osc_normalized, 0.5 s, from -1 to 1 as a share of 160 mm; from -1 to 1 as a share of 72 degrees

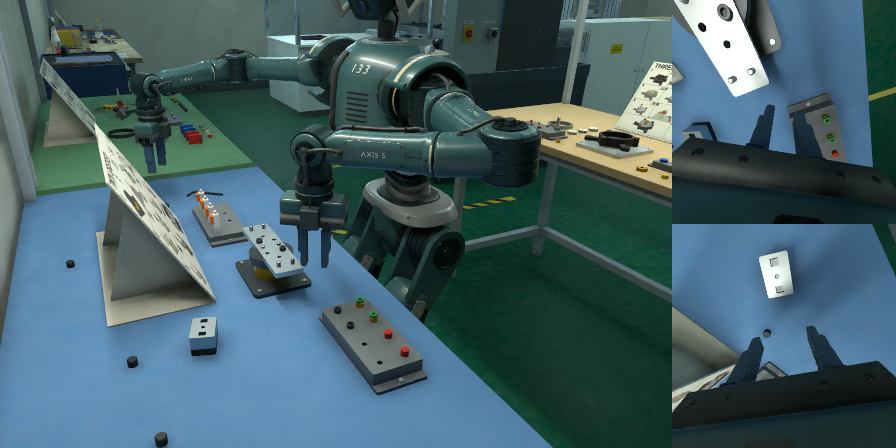R 523 -338 107, 1 1 -100, -50 -87 -1, 58. L 341 321 105, 0 -1 -100, -83 56 -1, 26. Base. Camera 660 1094 556, -38 -82 -42, -91 42 1

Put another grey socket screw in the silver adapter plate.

[0.000, 0.000, 0.000, 0.000, 0.000, 0.000, -0.06, -0.072, 0.448, -0.063, -0.001, 0.002, 0.556, 0.53, 0.000, 0.000, 0.000]
